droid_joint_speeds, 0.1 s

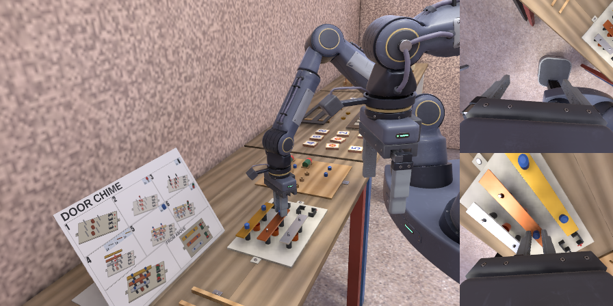R joints -3 49 5 101 -39 40 14, 471 -138 56, 0 0 -100, 42 -91 0, 21. L joints -11 -4 -10 102 -21 83 3, 349 303 359, 0 0 -100, 0 -100 0, 110. Torso joints 583. Base. Camera 561 829 651, 5 -92 -38, -100 -1 -9

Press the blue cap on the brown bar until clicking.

[0.00, -0.07, 0.03, 0.01, 0.03, 0.06, -0.02, 0.74, 0.00, 0.00, 0.00, 0.00, 0.00, 0.00, 0.00, 0.00, 0.001, 0.000, 0.000, 0.00]
